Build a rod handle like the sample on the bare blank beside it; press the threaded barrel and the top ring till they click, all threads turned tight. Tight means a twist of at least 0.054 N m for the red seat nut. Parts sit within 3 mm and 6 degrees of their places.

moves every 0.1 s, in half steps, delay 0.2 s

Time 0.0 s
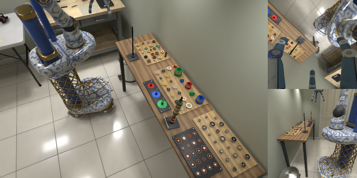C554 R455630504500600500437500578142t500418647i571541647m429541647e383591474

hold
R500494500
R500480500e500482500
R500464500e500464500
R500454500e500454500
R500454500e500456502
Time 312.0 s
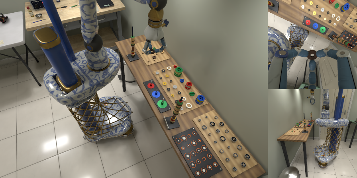C554 R528634412499600499532500405025t500480632i517510632m482511632e454566445

R516506612502472501500
R511508612502474501500
R506508614503474499500
R500510613503474499500
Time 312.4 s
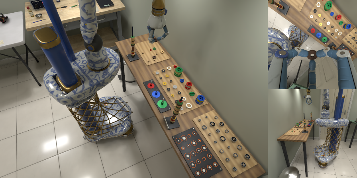C554 R533634436499600499551499414025t500480632i517510632m482511632e453566448

R493512612502474501500
R489512612502474501500
R483514611503476499500
R477514610503478499500
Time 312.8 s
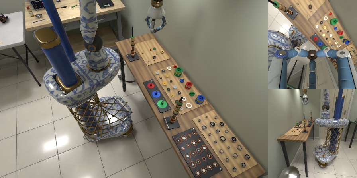C554 R533637460499600499567500425025t500480632i517510632m482511632e454566450

R470514609502478501500
R465516606500478500500
R458518602500480500500
R450518600502480501500
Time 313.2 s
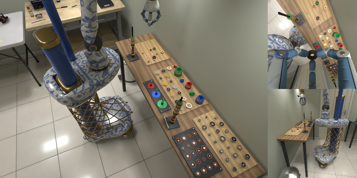C554 R529640483499600499578500438025t500480632i517510632m482511632e455566453

R442520594502482501500i497498497
R436522588502484501500
R433526576502488501500
R436528561502490501500
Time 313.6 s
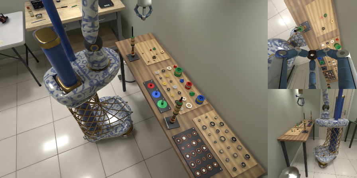C554 R519644505499600499587500450025t500480632i517510632m482511632e456567456

R446534539i496498498
R457538518502496501500
R476536499
R493530487t500502498
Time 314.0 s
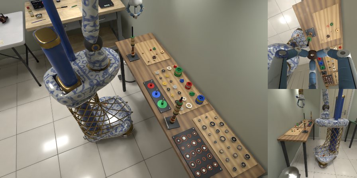C554 R507649517500600499590500457025t500480632i517510631m482511632e456567458

R502522488
R503514490
hold
hold
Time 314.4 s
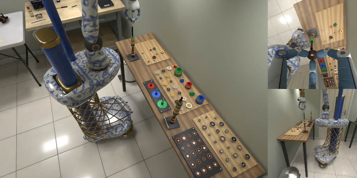C554 R503657517499600499591501458025t500480632i517510631m482511632e455567458

hold
R498514499
R495530497
R495534497
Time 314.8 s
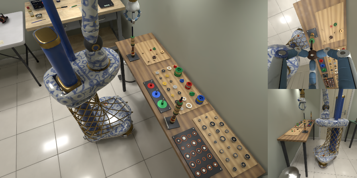C554 R503657516499600499591501458025t500480631i517510631m482511632e455567458

R496530498
R498522499
R500516500
R500512500
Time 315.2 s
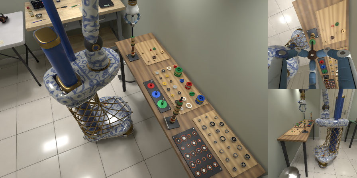C554 R502663516499600499591501458025t500480631i517510631m482511632e456567459

R500510500
R500506500
hold
hold
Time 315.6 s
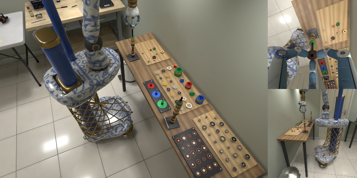C554 R502667516499600499591501458025t500479631i517510631m482511632e458567460

Ri497497498
R500502500501500498500
R497510501500500496500
R494520503497500494500
R489526503494500490500
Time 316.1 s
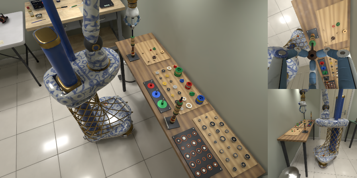C554 R502667516499600500591500458025t500479631i517510631m482511632e458567460

R488524505492500485500
R486522506491500482500t500501500i497498499m503496498
R486522506492500480500
R489524503491500479500
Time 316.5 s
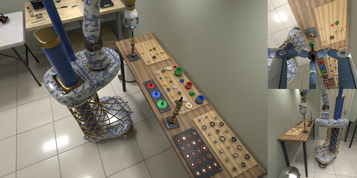C554 R501672516507600496590492458025t500481630i518511632m482513632e458568461

R492524503489500478500i494496497
R492526503488500476500
R492528503488500476500i494496496m506496497
R495534502490498477500
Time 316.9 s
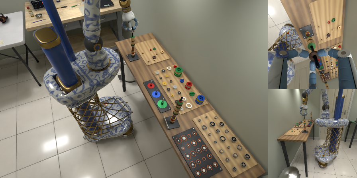C554 R500676517520598490588478458028t500481631i520512633m480513633e458568464

R495540502491498479500
R496538500
R496532500
R496518500
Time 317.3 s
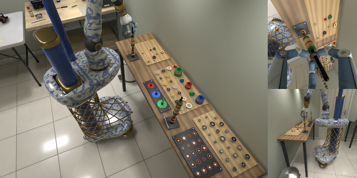C554 R500684517537591482583459462028t500481631i521511634m479511633e461570471

R497506501
hold
hold
hold
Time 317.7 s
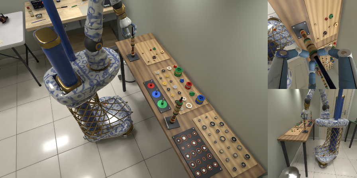C554 R500688517539590481582457462029t500481631i521511634m479511634e463572475

hold
hold
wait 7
Rt500494505i498501502m501501502
Rt500478515i514510513m485510513
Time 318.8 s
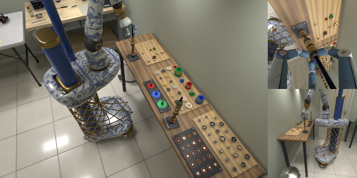C554 R499688517539590482582457462028t500481631i522510634m479511633e463572475

Rt500454518i536522516m464522516
Rt500448510i546527509m454527509
Rt500461500
Rt500480496i518511496m482511496
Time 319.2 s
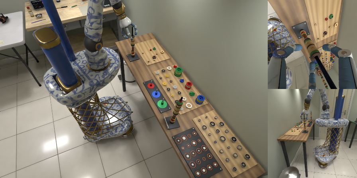C554 R499688517539590482582457462066t500458646i536520646m464520646e463572474

Rt500492498
Ri503502499m497502499
hold
Rt500505500i498499500m502499500
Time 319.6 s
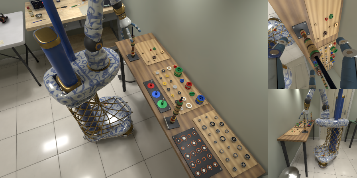C554 R499688517539590482582457462142t500418647i571541646m429541646e463572475

R488498505t500512500i492496500m508495500
R476496512t500512500i490494500m511494500
R464490526t500510500i490494500m510494500
R461484540500498500500t500506500i490494500m510494500
R472478562501492503500t500505500i490494500m510494500
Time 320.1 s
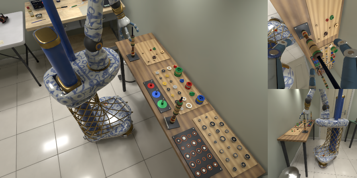C554 R496687519539590482582457462126t500430647i562536647m438535647e463572475

R490478580502484505500t500505500i490494500m510494500
R523488585503476511500t500506500i490494500m510494500
R558504575506470514500t500507500i490494500m510494500e552524521
R586522547505468516500t500508500i490494500m510494500
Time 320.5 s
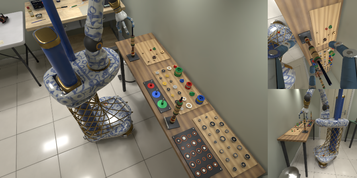C554 R491683531538591484585459467105t500436647i551530647m449529647e463573479

R601538519505468516500t500508500i490494500m510494500
R606546497506470514500t500509500i490494500m510494500
R603550484504472513500t500509500i489494500m511494500
R603552475502474513500t500509500i489494500m511494500
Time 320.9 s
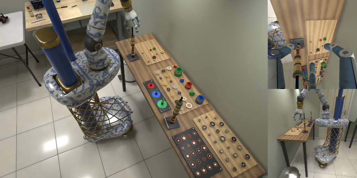C554 R509689542529596495595471488078t500447647i538522647m462522647e475579482

R602552474502474513500t500512500i491495500m506497500
R600552473501474512500t500512500i495497500m505497500e586552473
R601552476501476512500t500513500i497498500m504498500
R601552479500476513500t500502499i496498499m504498499
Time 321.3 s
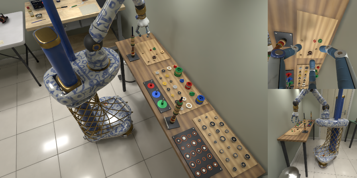C554 R528698538520598500598480504054t500458647i527516647m472516647e491586479

R600552482498476512500t500505498i491495497m509495497
R593556486499478511500t500505500i499500500m501500500
R585558488499480506500t500506499i496498498m504497498
R568558486500486504500t500499501i504502501m496502501
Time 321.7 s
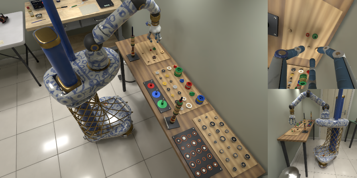C554 R551711533509600502597491524037t500468646i520512645m479512645e509602474

R550554486499492502500t500500501
R532546485
R519536490t500502500i502501501
R511522492
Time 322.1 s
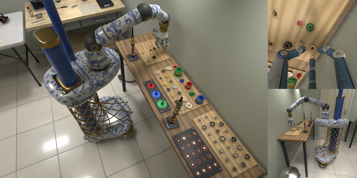C554 R564723530505600501594495532039t500471647i523513646m477513646e518618474

R506512497
R504506497
hold
hold
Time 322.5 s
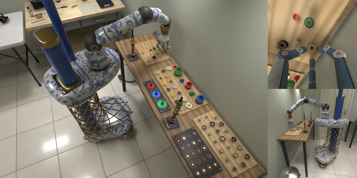C554 R567727528505600501594495532039t500472647i524514647m476514646e520622474

hold
R497514501
R497528501
R499534502
R499530502e507524499
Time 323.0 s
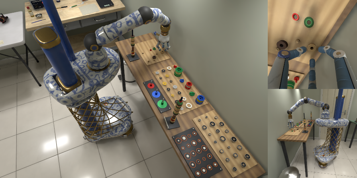C554 R567728528506600501594494532039t500472647i524514647m476514646e520623474

R498524499e506520497
R500516500e503512499
R500510500e501506503
R500504500
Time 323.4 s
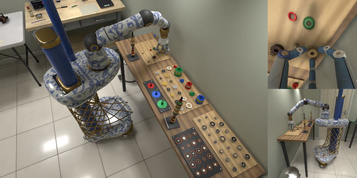C554 R566735529505600501594494532039t500472647i524514647m476514646e521627475

hold
hold
Rt500499501
hold
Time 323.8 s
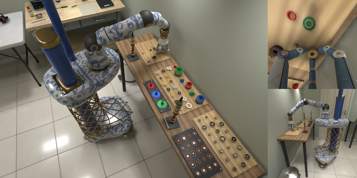C554 R566736529505600501594495532039t500473646i524514647m476514646e521628475

hold
R502502501t500504500i495497500m504498500
R502500501t500510500i490495500m508495500
Rt500512500i489494500m510495500
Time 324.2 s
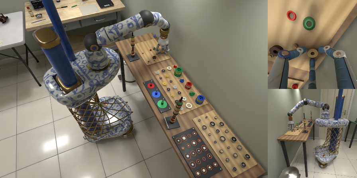C554 R566736529505600501594495532039t500473647i524514647m476514646e521628475

Rt500512500i490494500m510494500
Rt500503498i496497497m503498498
Rt500506495i491494493m508495494
Rt500511493i486491490m514492491
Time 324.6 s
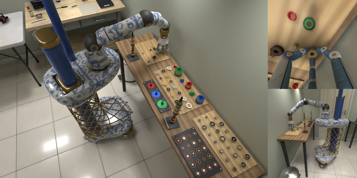C554 R566735529505600501594495532026t500479649i518511649m481511648e521628475

Ri486492492
R500498500m513493494
R500486500i487493494
R498470499
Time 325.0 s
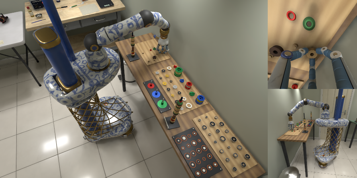C554 R567736529505600501594494532025t500479646i517510646m481510646e521628475

R494452499500502500500
R488438498499504502500
R471426496499508502500
R456418493499514502500
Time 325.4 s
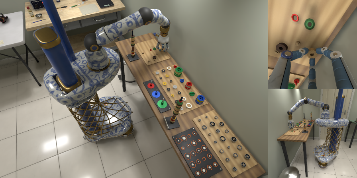C554 R566728529506600501595494532025t500479646i517510646m481510646e520624474

R443412493501518503500
R434410493500522504500e458420476
R429412490498524504500e451420477
R427414489498526504500e445422480
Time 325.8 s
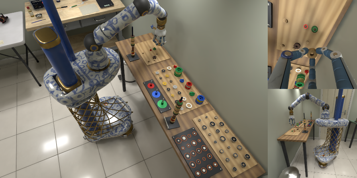C554 R556711527505600501598495521025t500479646i517510646m481511646e514608471

R427412489498526504500e439426479
R428412487498526504500
R428412487498526504500
R427412489500528504500
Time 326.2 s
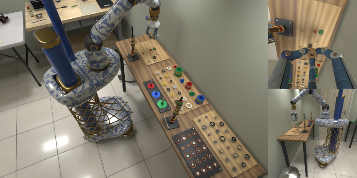C554 R541693525504600500600496503025t500479646i517510646m481511646e502591466

R428412492500528504500
R430410491500526504500
R430410491498524504500
R429412490498524504500
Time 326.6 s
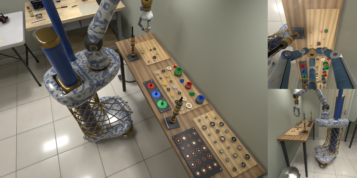C554 R527677523503600500599497486025t500479646i517510646m481511646e486578462

R430416491500524504500
R433422490500522504500
R439438486500520504500
R448458482501516503500
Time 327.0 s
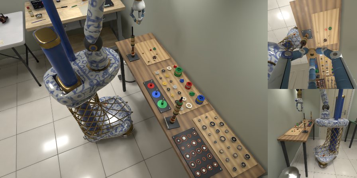C554 R511656520501600500594499467025t500479646i517510646m481511646e467569458

R469490482499510502500
R490516484499504502500
R503522490
R502514492
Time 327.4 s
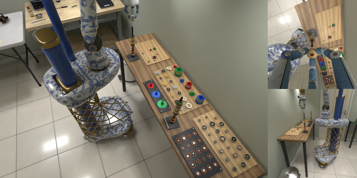C554 R502650517500600500591500458025t500479646i517510646m481511646e453566456

hold
Rm512492494
hold
hold
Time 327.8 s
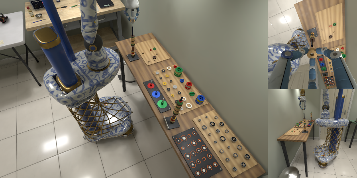C554 R502653516500600500591500458025t500479646i517510646m481511646e453566456

R500518500
R501534503
R501540503
R499536502
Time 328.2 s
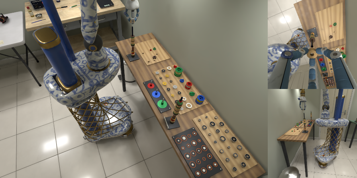C554 R502655516500600500591500458025t500479646i517510646m481510646e453566456

R500526500
R500518500
R500514500
R500512500
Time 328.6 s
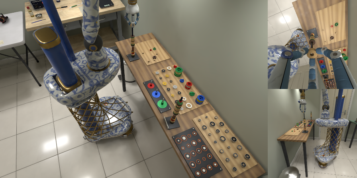C554 R502662516500600500591500458025t500479646i517510646m481510646e457567457

hold
Ri488492494
R500502500
hold
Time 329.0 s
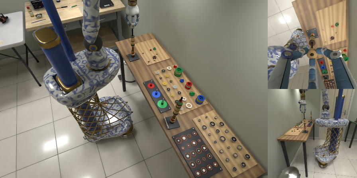C554 R502664516500600500591500458025t500479646i517510646m481510646e458567457

R500502500
R500512500
R500526500
R500542500e531506501
